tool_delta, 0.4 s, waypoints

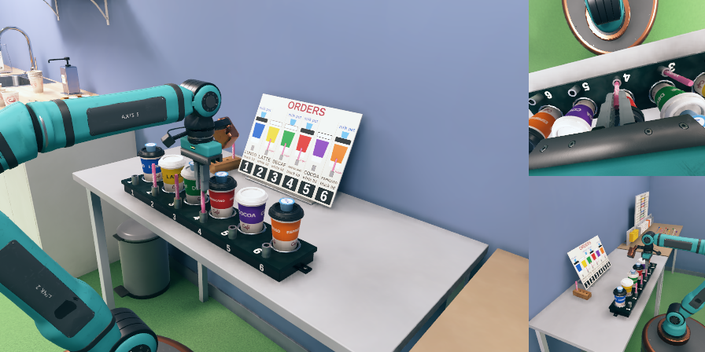R -151 426 986, 0 100 0, -72 0 70, 9. Base. Camera 572, 1 37 93, 100 -2 0

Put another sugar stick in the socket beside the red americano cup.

R500500524500500500497 B500500500
